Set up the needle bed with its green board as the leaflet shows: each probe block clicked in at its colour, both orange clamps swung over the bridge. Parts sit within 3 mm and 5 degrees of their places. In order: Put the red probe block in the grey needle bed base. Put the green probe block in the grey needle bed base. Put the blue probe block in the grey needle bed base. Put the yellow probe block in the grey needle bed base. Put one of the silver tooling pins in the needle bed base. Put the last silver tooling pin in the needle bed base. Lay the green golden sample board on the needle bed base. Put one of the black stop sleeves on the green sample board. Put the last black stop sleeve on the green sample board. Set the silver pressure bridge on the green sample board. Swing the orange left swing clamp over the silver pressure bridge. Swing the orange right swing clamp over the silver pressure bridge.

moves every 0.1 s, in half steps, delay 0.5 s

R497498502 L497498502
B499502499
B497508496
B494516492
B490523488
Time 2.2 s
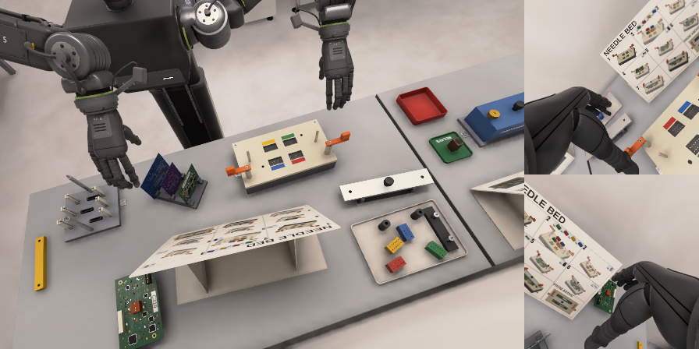C563 R428614318500600500513500401080t513490603i518589604m503590605r489590602l476588586e351556358 L530626371500600500486500599081t513510603i518411604m503410605r489410602l476412586e515590467

B487531485
B484538482
B482544479
B480549476
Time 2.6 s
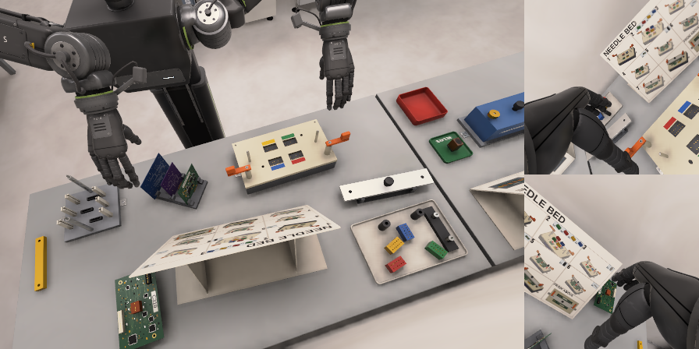C563 R428614318500600500513500401080t513490603i518589604m503590605r489590602l476588586e352556359 L531626371500600500487500599081t513510603i518411604m503410605r489410602l476412586e516590467

B479553473
R501500502 B478557471
B477560471
B476561470
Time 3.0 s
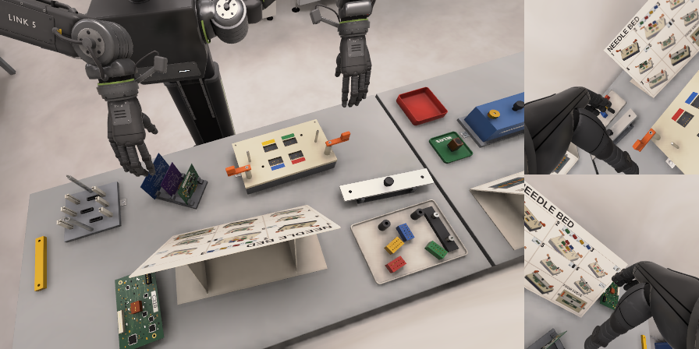C563 R436614325500600500508500400080t513490603i518589604m503590605r489590602l476588586e361556368 L541626373500600500492500600081t513510603i518411604m503410605r489410602l476412586e530590469

B475561470
B476561470
B477560471
B478557472
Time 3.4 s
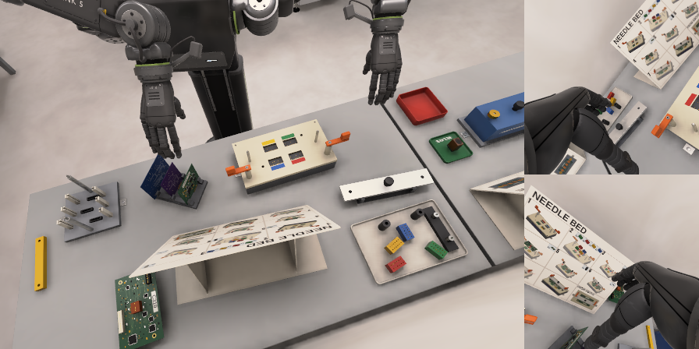C563 R450614335500600500500500400080t513490603i518589604m503590605r489590602l476588586e377556383 L558626374500600500500500600081t513510603i518411604m503410605r489410602l476412586e554590471

B479553474
B480548476
B482542479
B485536482
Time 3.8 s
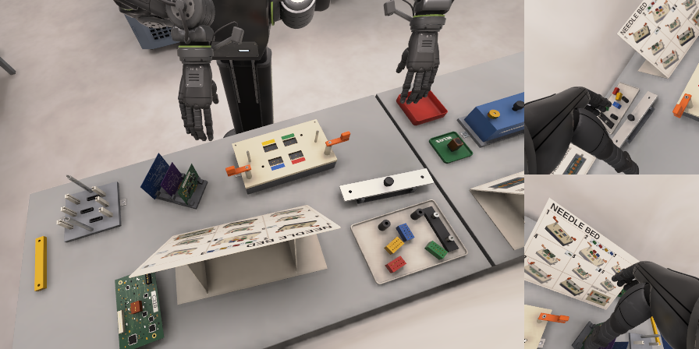C563 R466614345500600500490500400080t513490603i518589604m503590605r489590602l476588586e398556399 L578626374500600500509500600081t513510603i518411604m503410605r489410602l476412586e582590470

B488530485
B491522489
B494514493
B497507497
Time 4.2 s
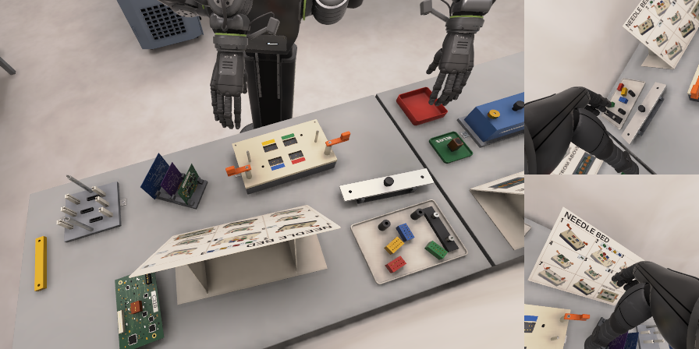C563 R481614351500600500483500401080t513490603i518589604m503590605r489590602l476588586e417556412 L594627371500600500517500599081t513510603i518411604m503410605r489410602l476412586e606590468

hold
hold
hold
hold
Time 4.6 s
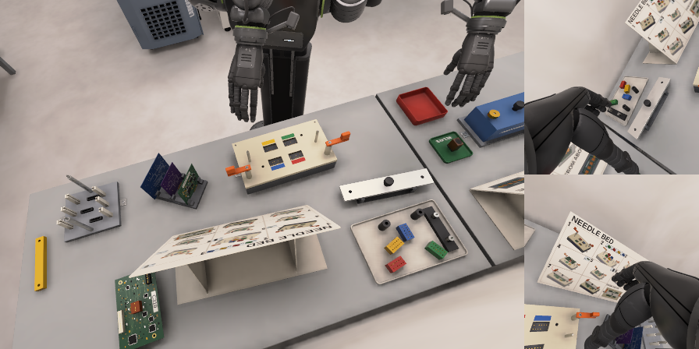C563 R489614355500600500479500402080t513490603i518589604m503590605r489590602l476588586e428556418 L603627370500600500521500598081t513510603i518411604m503410605r489410602l476412586e620590465

hold
hold
hold
hold
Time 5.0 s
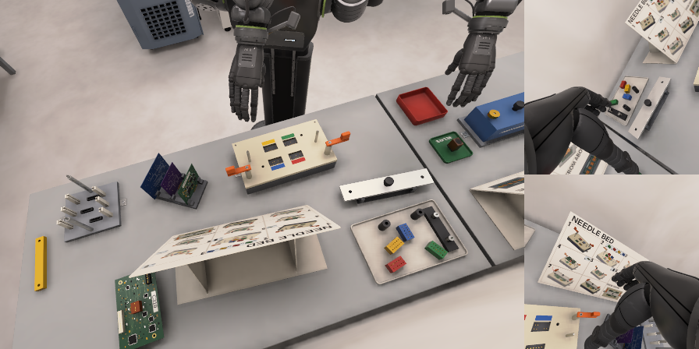C563 R488614355500600500479500402080t513490603i518589604m503590605r489590602l476588586e430556419 L602626370500600500521500598081t513510603i518411604m503410605r489410602l476412586e622590465

hold
Lr500504501
Li501500500m501500500r500524499l501513505
Li502500500r501551481l504539502
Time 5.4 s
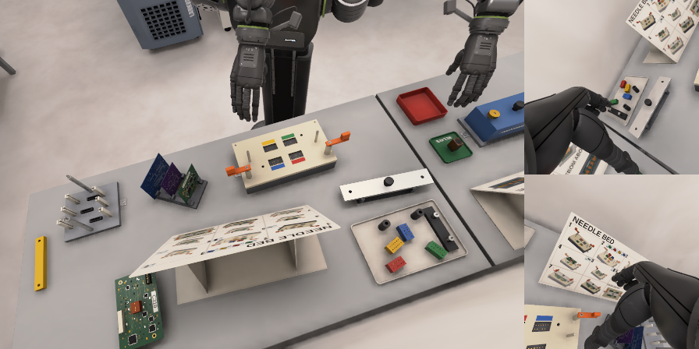C563 R489614355500600500479500402080t513490603i518589604m503590605r489590602l476588586e430556419 L603626370500600500521500598081t513510603i518411604m503410605r489410602l476412586e622590465

Lm502500500r502551460l506554482
Lr502531456l505541462
Lr502508470l503518463
hold
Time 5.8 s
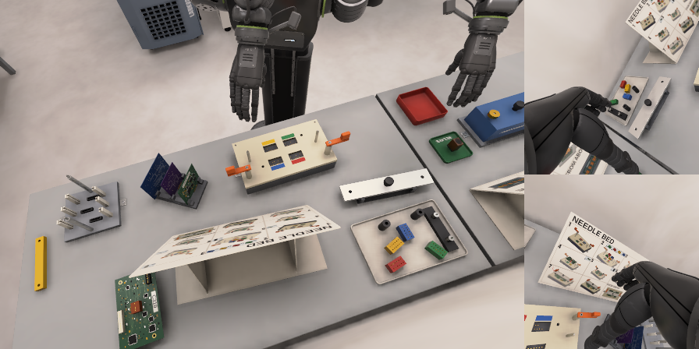C563 R489614355500600500479500402080t513490603i518589604m503590605r489590602l476588586e430556419 L603626370500600500521500598081t513510603i518411604m503410605r489412603l476412586e622590465

Ll501500495
Lr500500499l500500498
L501504495499498503500
L508514477500494507500l500500499e514524473
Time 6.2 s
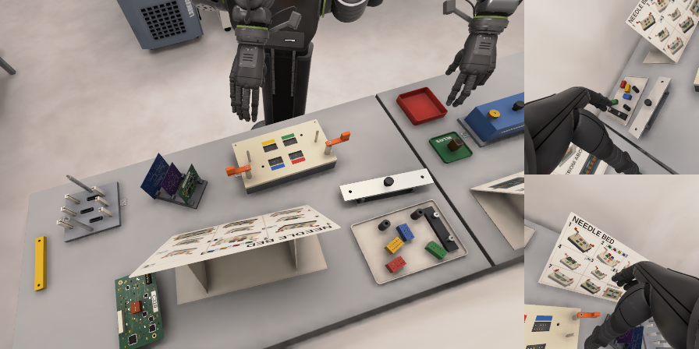C563 R489614355500600500479500402080t513490603i518589604m503590605r489590602l476588586e430556419 L603626370500600500521500598081t513510603i520411604m505410605r491467562l482468563e622590465

L511528452500488512500l500500499e527550447
L514542425501484513500e533566421
L509556400504480514500e531574394
L494566378505478513500e522578371
L475570362506476510500e509574352
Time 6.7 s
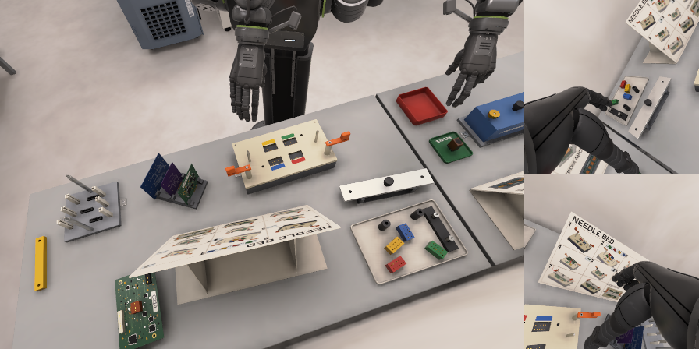C563 R489614355500600500479500402080t513490603i518589604m503590605r489590602l476588586e430556419 L603627370499600500521500598081t513511603i520411604m505410605r492466556l482468551e622590465

L456566352506476503500e490562335
L439554351504478495500e470548333
Re500500500 L428538357502478487500e453528340
L425520370496480481500e443514358
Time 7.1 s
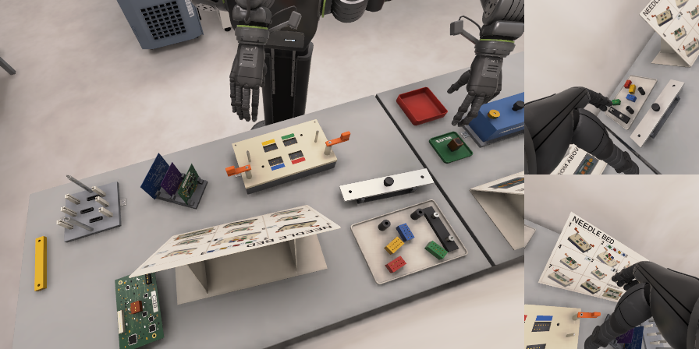C563 R489614355500600500479500402080t513490603i518589604m503590605r489590602l476588586e430556419 L605634358491600501512500599081t513511603i520411604m505410605r492466556l482468550e627600453

Re502500499 L429502391492482479500e440496380
L440492417491486480500e445488409
L458488444491490484500
L476490470
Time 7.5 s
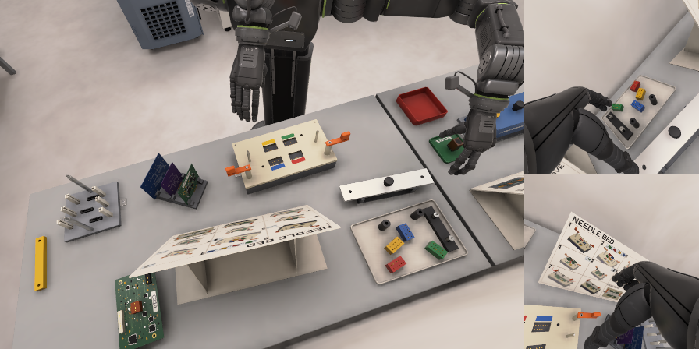C563 R489614355500600500479500402080t513490603i518589604m503590605r489590602l476588586e430556419 L599646332486599505499495600081t513511603i520411604m505410605r492466556l482468550e626612424

L490494490
hold
hold
hold
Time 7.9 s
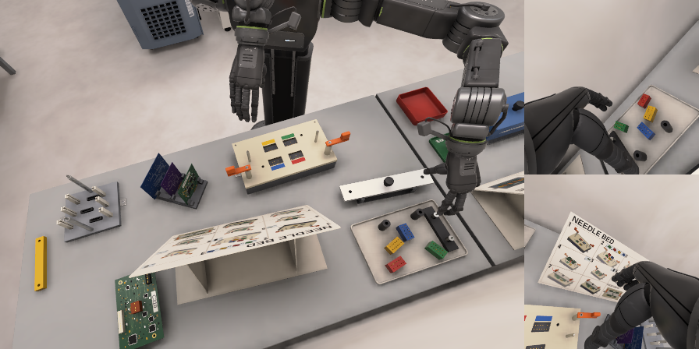C563 R489615355500600500479500402080t513490603i518589604m503590605r489590602l476588586e430556419 L587649311496600503487497599081t513511603i520411604m505410605r492466556l482468550e617613402

hold
hold
hold
L498496504
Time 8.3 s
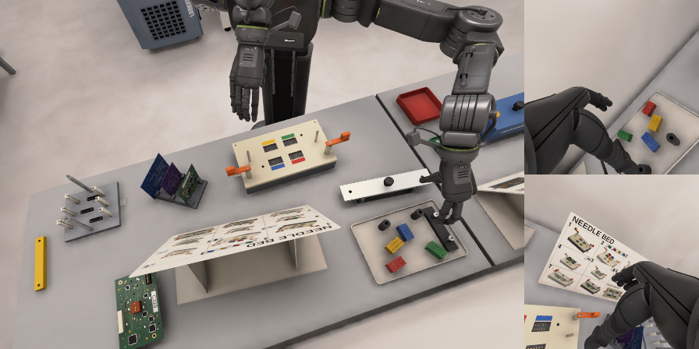C563 R489614355500600500479500402080t513490603i518589604m503590605r489590602l476588586e430556419 L585648307500600500485500599081t513511603i520411604m505410605r492466556l482468550e614612398

hold
L496496505
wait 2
L499498503
L498500501t500497501i500506501m500503500
L496512489500496500500t500492501i500511501m500508500
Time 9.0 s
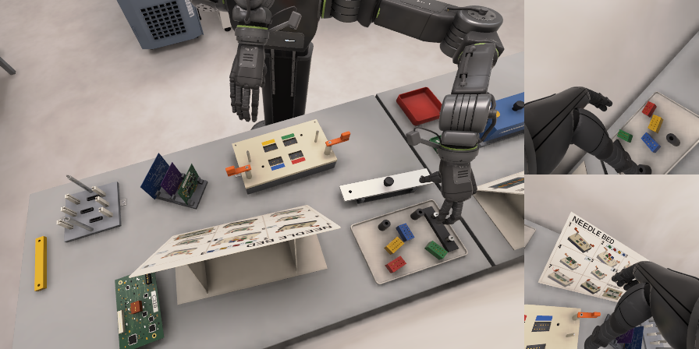C563 R489614355500600500479500402080t513490603i518589604m503590605r489590602l476588586e430556419 L585647307500600500485500599081t513511603i520411604m505410605r492466556l482468550e614612398

L489530474500492500500t500488501i500514501m500512500
L485552453500484500500t500488500i500512500m500512500
L481568439499476498500t500489500i500511500m500512500
L478578430499470498500t500488500i500511500m500512500
L476582426499468498500t500493500i500504500m500511500
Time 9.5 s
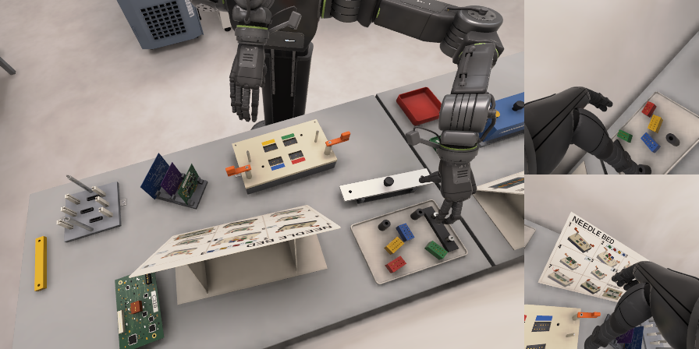C563 R489614355500600500479500402080t513490603i518589604m503590605r489590602l476588586e430556419 L584647307500600500485500599081t513509604i520414605m505412605r492466556l482468550e614612398

L475582429497468499500t500494500i500505500m500505500
L476580431497470499500t500496500m500504500
L481574444497474499500t500496500
L485566458496482498500i500502500m500503500
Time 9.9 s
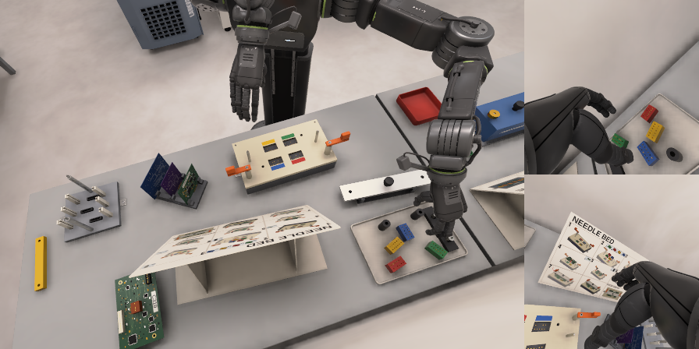C563 R489614355500600500479500402080t513490603i518589604m503590605r489590602l476588586e430556419 L582657298500600501474499597054t513495604i520430605m505427605r492466556l482468550e608614391

L491554477496490498500t501487498i500507499m500508498r500500498l501499498
L495540491t500499500i501500500m500501500r500500499l500499500
L497522499i500498500m500498500r500500501
Lm500496501r500500501l500500501e489500497
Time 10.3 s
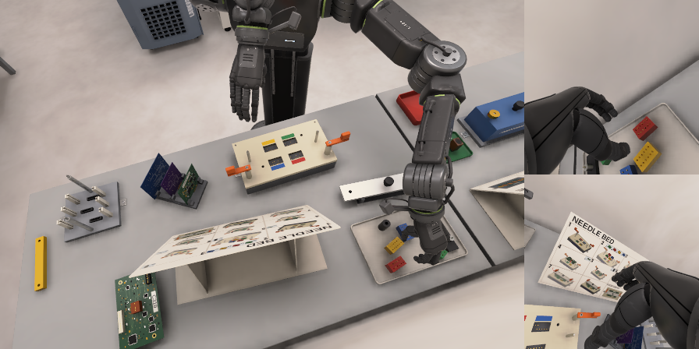C563 R489614355500600500479500402080t513490603i518589604m503590605r489590602l476588586e430556419 L578672284499600501457499590040t513487605i520436606m505435605r492466556l482468550e593620379

hold
hold
hold
L499514505
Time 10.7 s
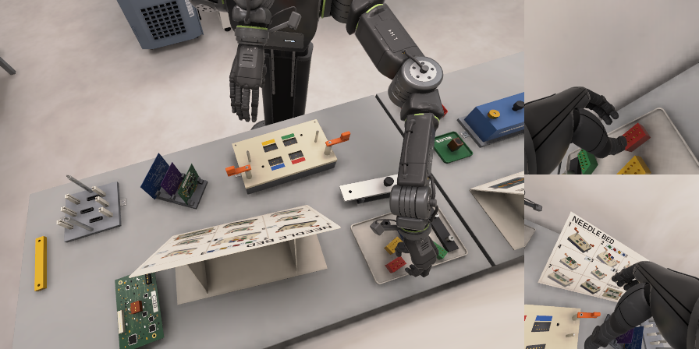C563 R489614355500600500479500402080t513490603i518589604m503590605r489590602l476588586e431556419 L577682280500600500451500587029t513481604i520439605m505440605r492466555l482467549e582625374

L497532506
L497544506
L496544505
L498536504
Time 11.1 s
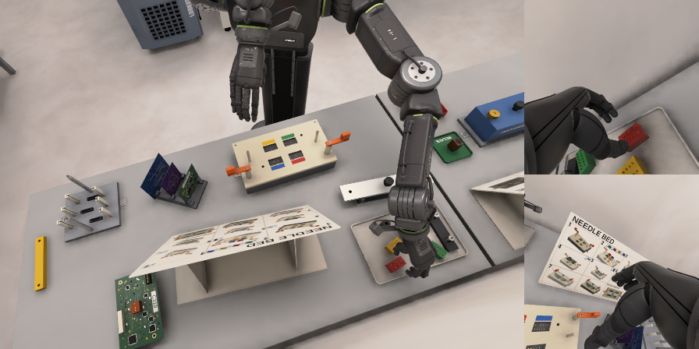C563 R489614355500600500479500402080t513490603i518589604m503590605r489590602l476588586e431556419 L577683279500600500451500587036t513485605i520436605m505437605r492466556l482467550e581625374

L498522504
L499510503
hold
hold
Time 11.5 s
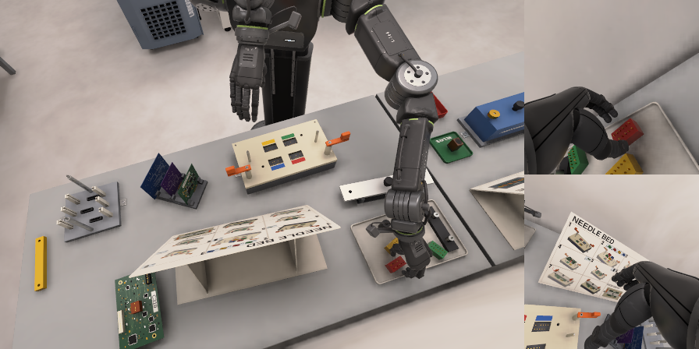C563 R489614355500600500479500402080t513490603i518589604m503590605r489590602l476588586e431556419 L576689280500600500451500587036t513485605i520436605m505437605r492466556l482467550e580627374

hold
L498498504t500497500i500503500m500503500
L498500504t500494500i500505500m500505500
Li500505500m500505500
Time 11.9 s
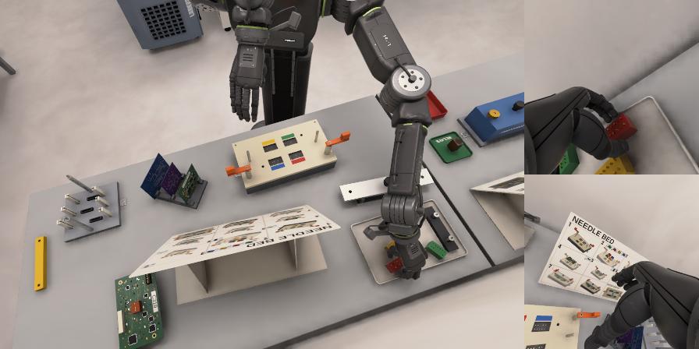C563 R489614355500600500479500402080t513490603i518589604m503590605r489590602l476588586e431556419 L576693280500600500451500587036t513485605i520436605m505437605r492466556l482467550e578630373

Lt500495500i500505500m500505500
Lt500496500i500505500m500505500
Lt500496500i500505500m500505500
Lt500501500i500505500m500503500
Lt500496499i500502499m500502499
Lt501489497i500504498m500504498r500500498l500500498
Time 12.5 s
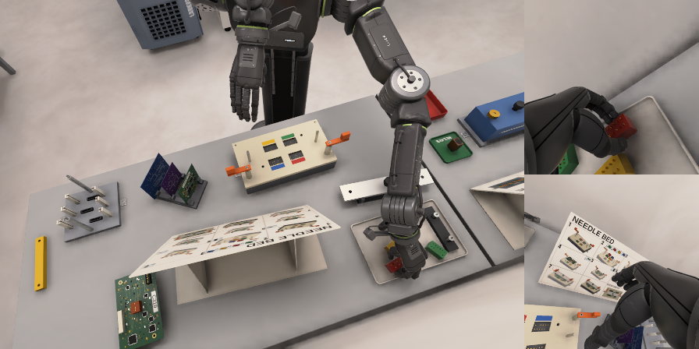C563 R489614355500600500479500402080t513490603i518589604m503590605r489590602l476588586e431556419 L576693280500600500451500587027t513480605i520440605m505441605r492466556l482467550e577630373

Lt502482495i499505498m500506497
Lt501482495i499507498m499507497r500500497l501500498
L499496505i499508498m499508497l501499498
Lr500500498
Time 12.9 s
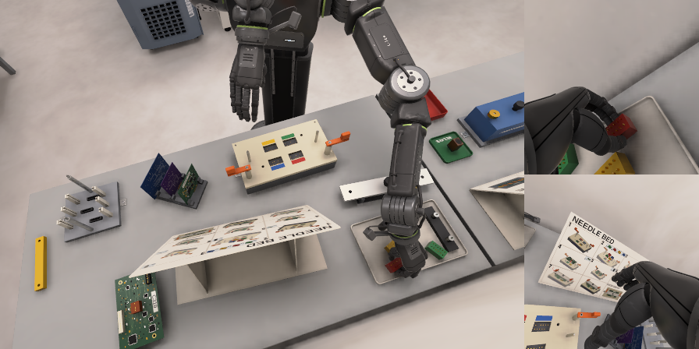C563 R489614355500600500479500402080t513490603i518589604m503590605r489590602l476588586e431556419 L576693280500600500451500587022t513479605i520445606m505445606r492466556l482467550e577630373

L499490505r500500498l500500498
L499480505r500500498l500500498
L495464507
L490448515t502484495r500500498l500500498
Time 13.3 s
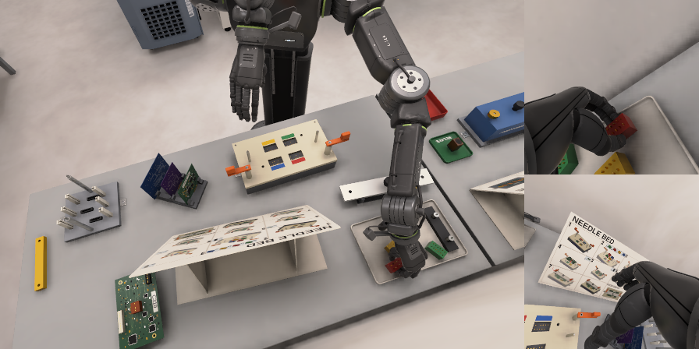C563 R489614355500600500479500402080t513490603i518589604m503590605r489590602l476588586e431556419 L576694280500600500451500587020t513477604i520445605m506445605r492466554l482467548e577631373

L475442533
L456448560500502500500e562466524
L438462585500504500500r500499498l500499499
L428476600503506501500
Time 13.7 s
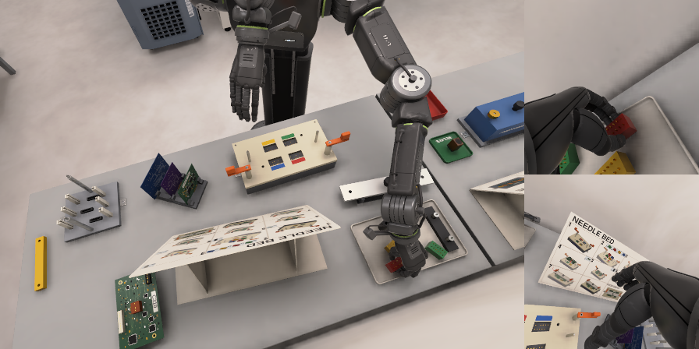C563 R489614355500600500479500402080t513490603i518589604m503590605r489590602l476588586e431556419 L576692280500600500451500587019t513477604i520445605m505445605r492466551l482466546e578630374

L422486605503508501500
L419490607503508501500
L418490606503510501500e522492515
L418488606503510501500r499499499l500499499e513474506
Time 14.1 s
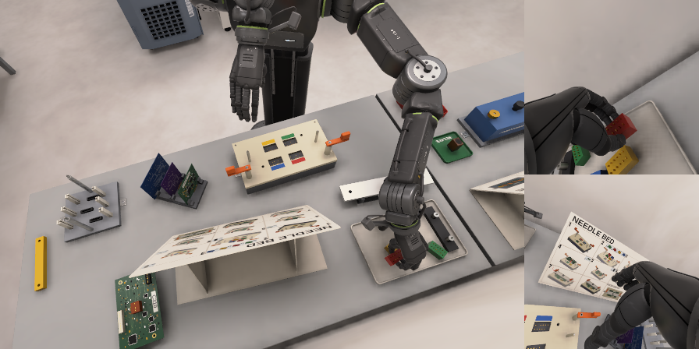C563 R489614355500600500479500402080t513490603i518589604m503590605r489590602l476588586e430556419 L573684284501600499451501587019t513477604i520445605m505445605r492466549l482466544e587625376

L418488606503508501500e504464500
L419490607503508501500e492454491
Re501502497 L419490607503508501500e482448485
L419492607503508501500e469444479
